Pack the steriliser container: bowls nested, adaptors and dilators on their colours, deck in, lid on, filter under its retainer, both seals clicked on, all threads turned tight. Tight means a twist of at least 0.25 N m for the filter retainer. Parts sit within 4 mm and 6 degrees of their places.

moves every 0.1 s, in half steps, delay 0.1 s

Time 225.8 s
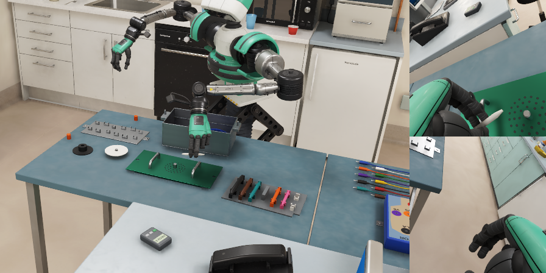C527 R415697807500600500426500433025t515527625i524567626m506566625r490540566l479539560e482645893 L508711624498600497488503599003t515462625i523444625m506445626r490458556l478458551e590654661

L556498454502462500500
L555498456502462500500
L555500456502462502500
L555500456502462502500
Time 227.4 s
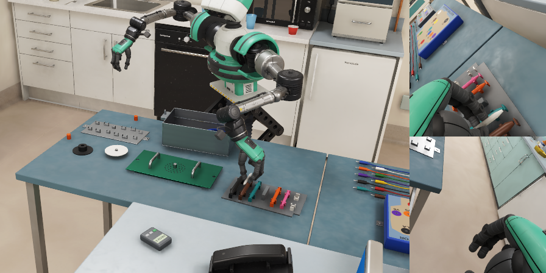C527 R415697807500600500426500433025t515527625i524567626m506566625r490540566l479539560e482645893 L552711587495600501409495541003t515462625i523444625m506445626r490458556l478458551e588655660

hold
hold
hold
B498502500
L502500500 B492507500
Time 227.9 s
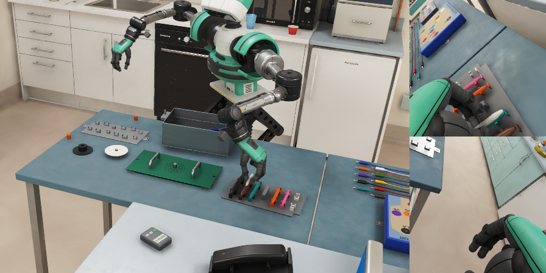C527 R415697807500600500426500433025t515527625i524567626m506566625r490540566l479539560e482645893 L552711587495600501408495540003t515462625i523444625m506445626r490458556l478458551e588655660

B483514500
B475521501
B469526501
B465529501
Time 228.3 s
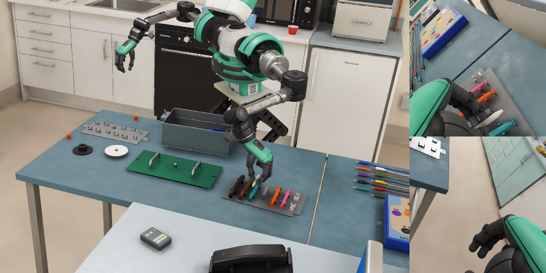C527 R425697805500600500426500433025t515527625i524567626m506566625r490540566l479539560e494645890 L562711585496600501408496540003t515462625i523444625m506445626r490458556l478458551e601655658

B464530500
B465528500
B469525500
B476520501
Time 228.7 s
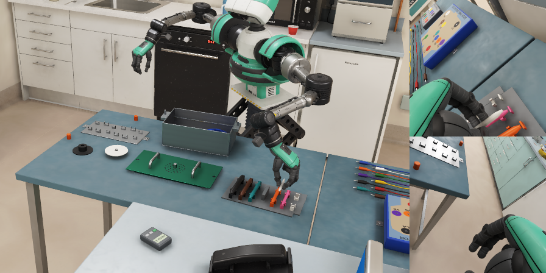C527 R445697801500600500426500433025t515527625i524567626m506566625r490540566l479539560e513645886 L582711581495600501408495540003t515462625i523444625m506445626r490458556l478458551e620655654

B484514501
B492506500
hold
hold
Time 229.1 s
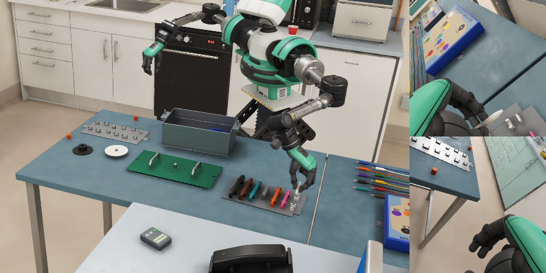C527 R453696799500600500426500433025t515527625i524567626m506566625r490540566l479539560e519645885 L591711579495600501408495539003t515462625i523444625m506445626r490458556l478458551e625655653

hold
hold
hold
hold
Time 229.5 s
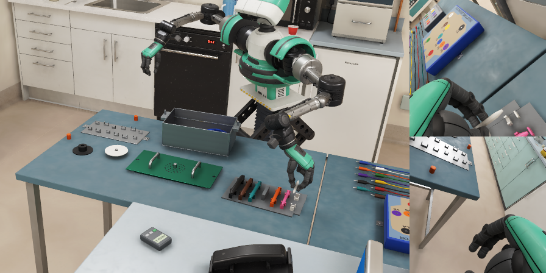C527 R452697799500600500426500433025t515527625i524567626m506566625r490540566l479539560e518645885 L589711579495600501408495540003t515462625i523444625m506445626r490458556l478458551e625655653

hold
hold
L500514500
L500530498500500502500
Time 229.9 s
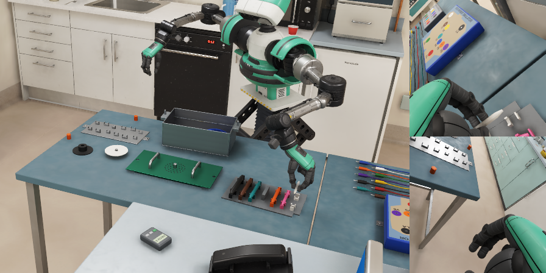C527 R452697799500600500426500433025t515527625i524567626m506566625r490540566l479539560e518645885 L589711579495600501408495540003t515462625i523444625m506445626r490458556l478458551e625655653

L501536496502498502500
L501530496
L500516498
L500504500
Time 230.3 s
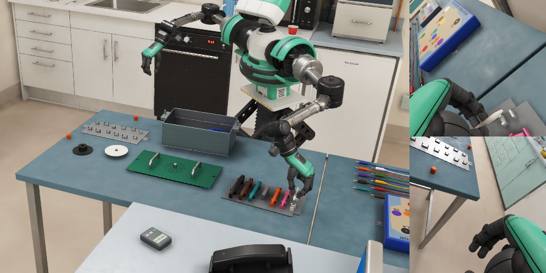C527 R452697799500600500426500432025t515527625i524567626m506566625r490540566l479539560e518645885 L590718579494600502408494539003t515462625i523444625m506445626r490458556l478458551e624656652

hold
hold
L500506500504502501500
L500512500506504499500
L500516500506504499500
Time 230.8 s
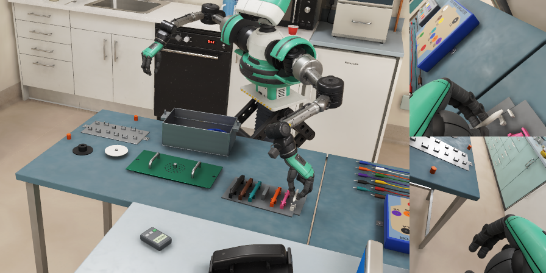C527 R452697799500600500426500433025t515527625i524567626m506566625r490540566l479539560e518645885 L590719579494600504408493539003t515462625i523444625m506445626r490458556l478458551e623656652

L500518500
L500518498
L500516498
hold
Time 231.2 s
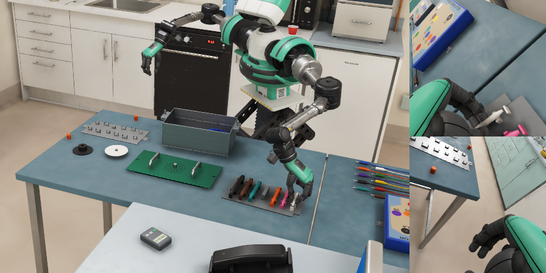C527 R452697799500600500426500433025t515527625i524567626m506566625r490540566l479539560e518645885 L590723578495600506409493540003t515462625i523444625m506445626r490458556l478458551e622657652

hold
hold
Lt500494498i500502499m500504498
Lt500499500i500501500m500501500
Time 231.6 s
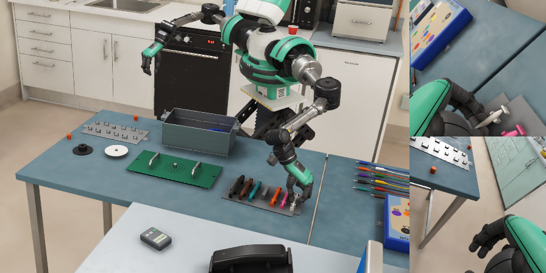C527 R452697799500600500426500433025t515527625i524567626m506566625r490540566l479539560e518645885 L590724578495600506409493540003t515462625i523444625m506444626r490458556l478458551e622658652

Lt500501500i500499500m500499500
Lt500501500i500498500m500498500
Lt500502500i500497500m500498500
Lt500502500i500497500m500497500
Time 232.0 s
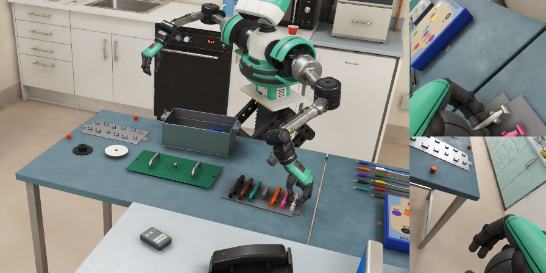C527 R452697799500600500426500433025t515527625i524567626m506566625r490540566l479539560e518645885 L590724578495600506409493540007t515465625i523442625m506443626r490458556l478458551e622658652

Lt500503500m500496500r500500501l500500501
Lm500497499r500500503
Lr500501503l501502505
Lt501500499r500502507l500502504
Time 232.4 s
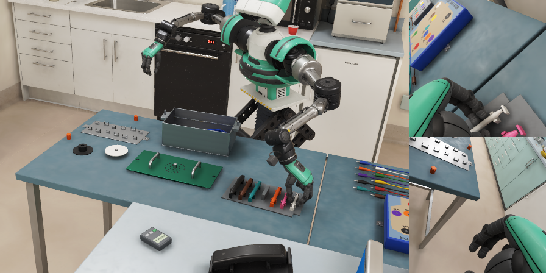C527 R452697799500600500426500433025t515527625i524567626m506566625r490540566l479539560e518645885 L590724578495600506409493540013t514467625i523440625m506439625r490458558l478458552e622658652

Ll500501502
Lm500501500r500500504l501501503
L500486502r500500502
L502466502r500500502
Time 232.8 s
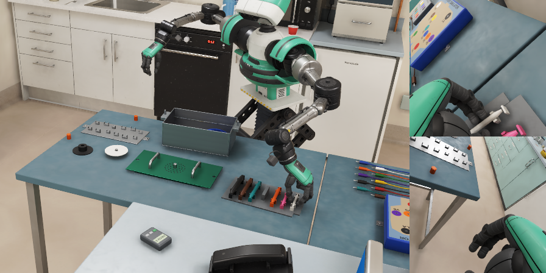C527 R452697799500600500426500432025t515527625i524567626m506566625r490540566l479539560e518645885 L590723579495600506409493540012t515467624i523439625m506439625r490459564l479461557e622657652

L500456502500508498500l500500502
L496462501498520498500
L493476503498530500500
L491490503498536500500
